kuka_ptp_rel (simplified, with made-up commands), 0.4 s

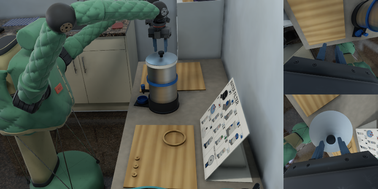R joints 148 13 -136 89 -32 76 148, 756 -4 360, 0 1 -100, 97 -24 0, 44. L joints 116 51 -87 103 -68 108 -149, 704 276 343, 0 0 -100, -41 -91 0, 28. Torso joints 472. Base. Camera 832 -1430 984, -12 84 -53, 99 9 -8

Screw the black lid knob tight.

R: PTP_REL {A1 -0.20, A2 10.17, A3 4.45, A4 4.24, A5 -7.55, A6 5.45, A7 1.91}
L: PTP_REL {A1 -0.03, A2 0.13, A3 0.01, A4 0.10, A5 -0.02, A6 -0.05, A7 -0.03}
SET_base({forward 0.0, left 0.0, turn_left -0.05})
